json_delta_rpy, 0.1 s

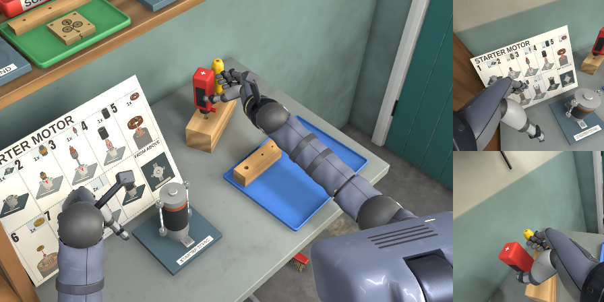R 840 -195 184, 73 56 -40, 61 -79 0, 62, tips 15 8 125, 21 85 125, 4 85 125, -13 86 122, -28 88 110. L 596 182 207, 9 -38 -92, -97 -24 0, 96, tips 15 12 123, 21 -106 124, 4 -106 125, -13 -107 122, -28 -104 102. Base. Camera -82 304 1145, 57 -33 -75, -49 -87 1

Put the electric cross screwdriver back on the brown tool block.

{"right": {"position": {"x": -9.3, "y": -7.1, "z": 9.4}}}
